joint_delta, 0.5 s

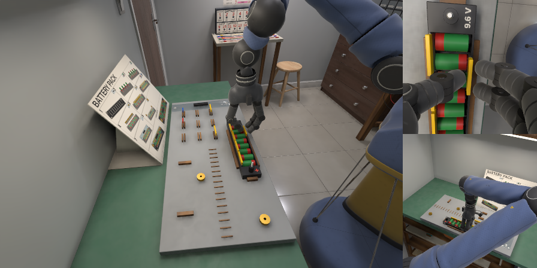R joints -11 124 11 129 -68 29 -10, 505 -480 894, -7 4 -100, -87 49 8, 9, tips 0 -17 176, 15 15 178, -15 15 177. Torso joints 470. Base. Camera 930 -92 1332, -40 -66 -64, -83 55 -5

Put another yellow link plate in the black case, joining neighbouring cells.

R587517387422477537362502t500499500i500501500m500501501 T499 B500500500
